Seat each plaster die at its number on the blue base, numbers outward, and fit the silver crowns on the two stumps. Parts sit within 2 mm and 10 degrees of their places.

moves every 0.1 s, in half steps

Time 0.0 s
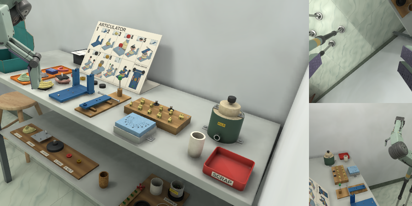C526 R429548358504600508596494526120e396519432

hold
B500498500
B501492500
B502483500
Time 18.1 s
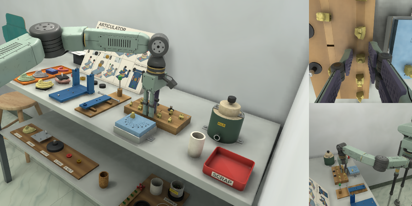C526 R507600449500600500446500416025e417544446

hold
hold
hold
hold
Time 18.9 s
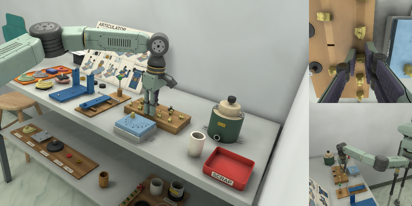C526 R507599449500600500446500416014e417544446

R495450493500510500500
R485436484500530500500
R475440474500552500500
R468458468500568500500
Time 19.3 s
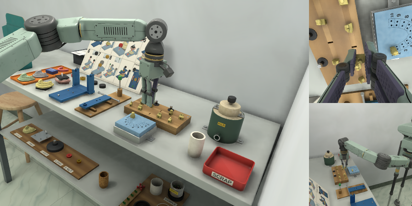C526 R504588446500600500426500432014e415539446

R465480464500574500500
R463492463500576500500
R463498463500576502500
R465502466500576502500
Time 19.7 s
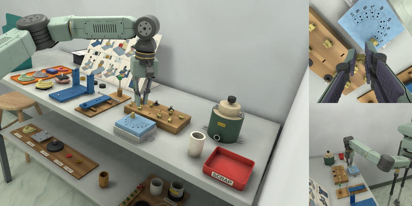C526 R497586439500600501404501473014e408539448

R465506466500576502500
R465514464498576502500
R470522471498562502500
R482532482500540500500
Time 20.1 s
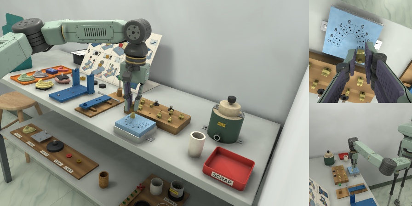C526 R490589432500600500404500527014e403543450

R492534492500518500500
R498530498
R500518500500502500500
R502510502
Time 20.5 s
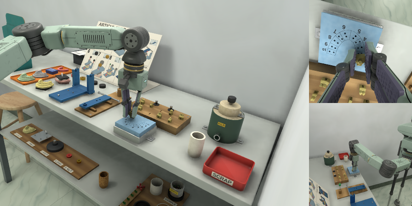C526 R489594431500600500405500532014e402546451

hold
hold
hold
R500502500500500498500
R500502500501500496500
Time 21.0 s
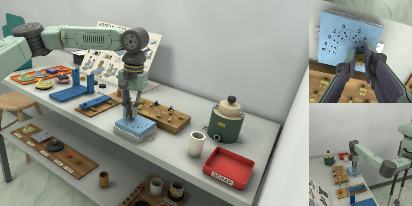C526 R489595431501600501405501532014e402547451

R500506500
R500508500
hold
hold
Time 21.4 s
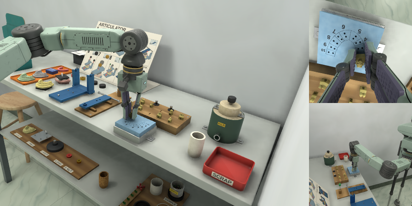C526 R489596431502600501405501532014e401547451

hold
R500506500
R500510500
R500512500
R500508500
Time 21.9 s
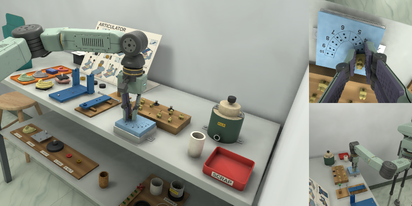C526 R489598431502600501405501532014e401548451

hold
hold
R500502500500500500512
hold
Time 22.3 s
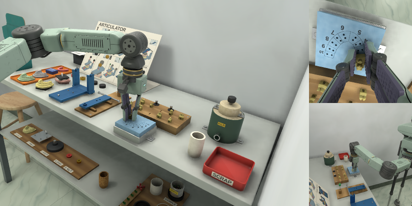C526 R489598431502600501405502532016e401548451

hold
hold
hold
hold
R500498502
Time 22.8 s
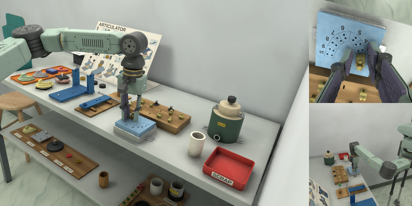C526 R489598431502600501405502532026e401548451

R500484502
R502468502500498500500
R505460515500484500500
R510462531500468500500
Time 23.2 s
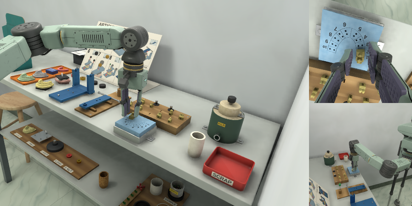C526 R490593432502600501404501528027e401546451

R515476554500448500500
R517486569500432500500
R520496576500426502500
R520498578500424502500
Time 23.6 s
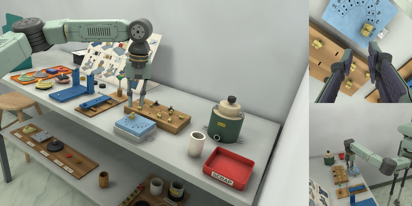C526 R493589445501600501401501486026e403542450

R520500578500424500500
R520502576500424498500
R521508574500424500500
R521514572500428500500
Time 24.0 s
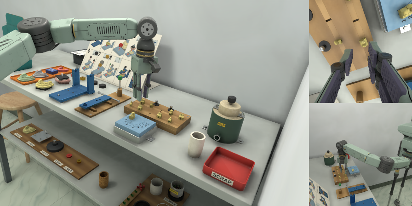C526 R497590461500600500423500436027e409542448

R515530554500446500500
R508542537502464498500
R504542517502484498500
R503534505
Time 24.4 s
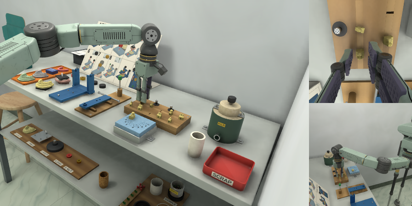C526 R499596469500600500444500417027e412545448

R500524500
R500516500
R500506500500500500500
hold
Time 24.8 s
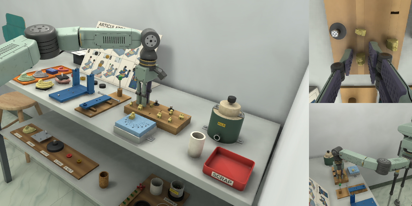C526 R499600469500600500444500417026e412547449

hold
R500500500500500500483
hold
hold
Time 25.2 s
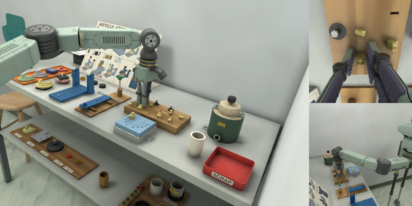C526 R499600469500600500444500417019e412547449

hold
hold
hold
R500500500500500500494
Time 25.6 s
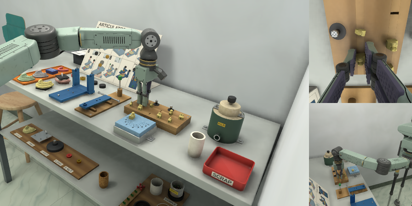C526 R499600469500600500444500417015e412547449

hold
R498490500
R498472500
R497452493500506500500
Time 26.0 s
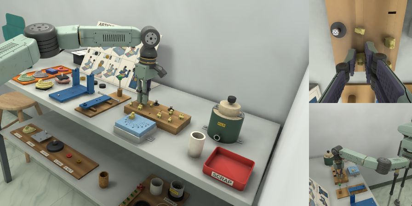C526 R499597469500600500444500417015e412546449

R496436481500516500500
R491440457500532500500
R484454433500552500500
R476478413500566502500
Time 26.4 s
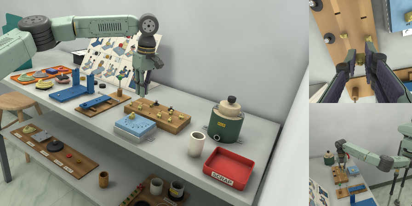C526 R497586459501600501423501436015e409540448

R476492407500572502500
R476500403498574502500
R476502403498574502500
R477506407498572502500
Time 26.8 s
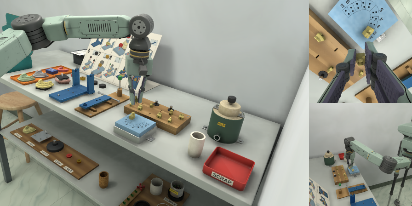C526 R492586439500600501402500483015e403540449

R478514413498568502500
R484526435498550502500
R490536461498530500500
R497536485
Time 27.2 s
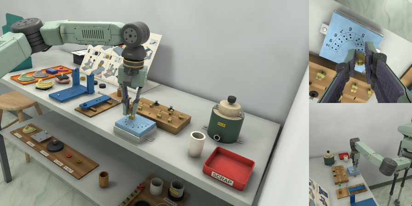C526 R489591428500600500401500513015e402543450

R499530496
R500518500500500500500
R502508502
R501502504
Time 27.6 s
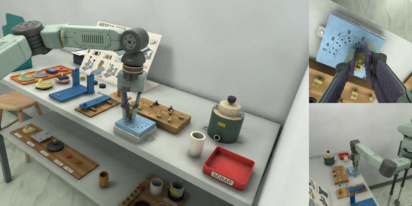C526 R489595428500600500401500514015e402545451

hold
hold
hold
R500502498498500500500
R500502498496500499500
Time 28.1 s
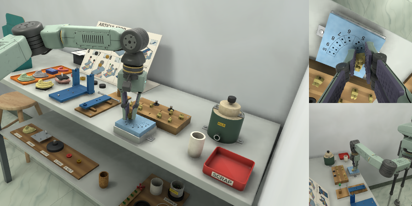C526 R489595428500600499401500514015e402545451

R500506500
R500508500
hold
R500502500
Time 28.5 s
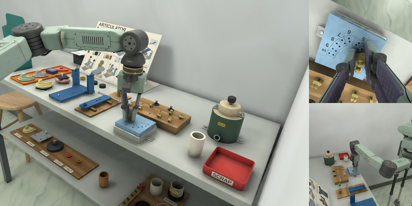C526 R489596428501600498401501514015e402546451

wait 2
R500506500
R500510500
R500512500
R500508500
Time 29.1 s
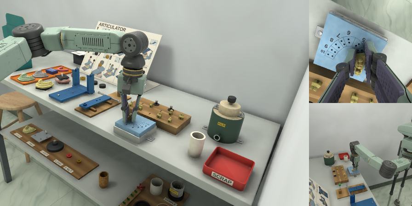C526 R489597428501600498401501514015e401547451

hold
R500502500
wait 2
R500502500498500500512
hold
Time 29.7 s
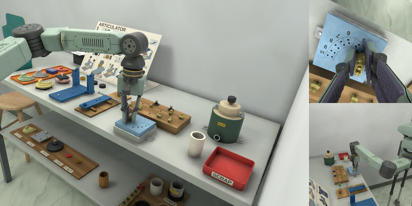C526 R489598428501600498401501514017e401548451

hold
hold
hold
hold
R500492500
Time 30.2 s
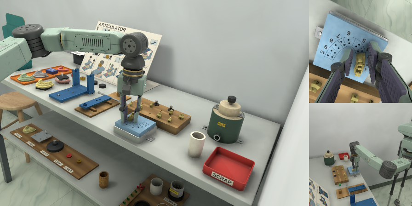C526 R489598428501600498401501514027e401548451

R500476500
R500462508500490500500
R499460522502474500500
R499472541502454500500
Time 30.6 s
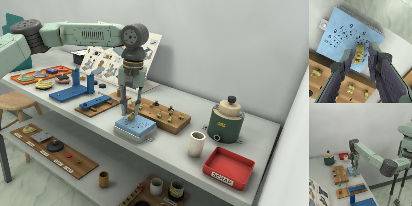C526 R489591431501600499400501502027e401544451

R500482557502436500500
R498492563500426500500
R498498565500424500500
R500500566502424500500
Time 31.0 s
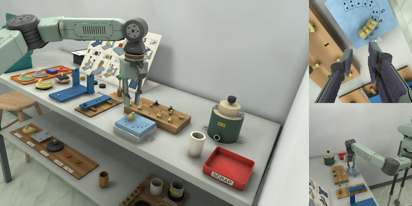C526 R489589444501600499412500452027e399541450

R500500566502424500500
R500504566502424500500
R498510565500424502500
R498520557500434502500
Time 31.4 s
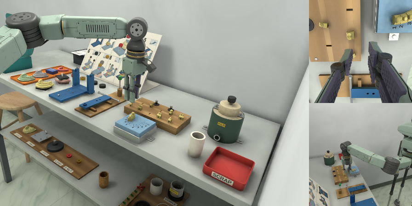C526 R488590456500600500444500417027e399539449

R499534543502452500500
R501542525502470500500
R500540510
R500530502
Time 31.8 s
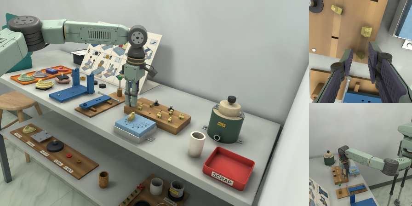C526 R488598462500600500465500406027e399542450

R500520500
R500510500
hold
hold
hold
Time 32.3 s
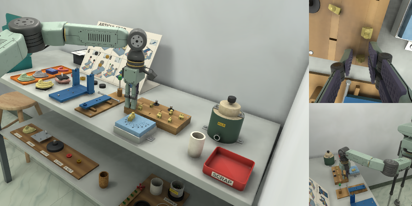C526 R488600462500600500465500406027e399543450

R500500500500500500483
hold
hold
hold
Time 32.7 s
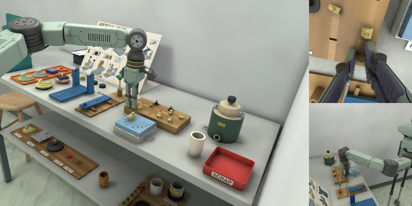C526 R488600462500600500465500406015e399543450

hold
hold
R500490500500500500494
R500474500
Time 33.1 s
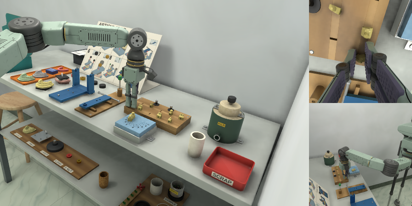C526 R488599462500600500465500406014e399543450

R500454492500506500500
R500438480500516500500
R503440460500534500500
R501454439500554500500
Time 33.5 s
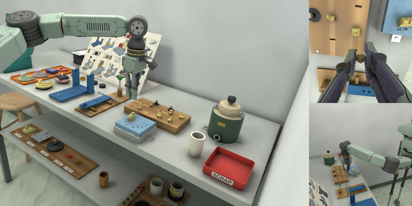C526 R489588456500600500450500413014e399538449

R502476425500566500500
R502490418500572500500
R502498415498574502500
R502502415498574502500
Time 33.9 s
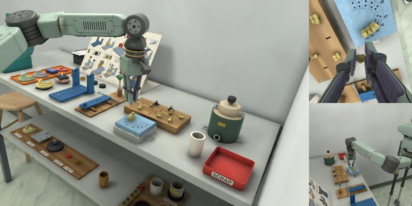C526 R489586439500600500414500449014e399537449

R502508418498568500500
R500516424500564500500
R500526443500550500500
R501532467500530502500
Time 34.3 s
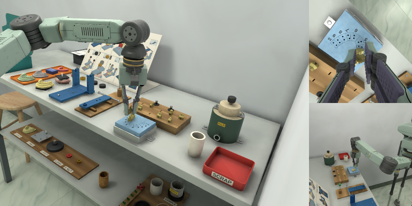C526 R489590426500600501401500487014e402540449

R500534490
R500528498498502500500
R500518500
R500508502
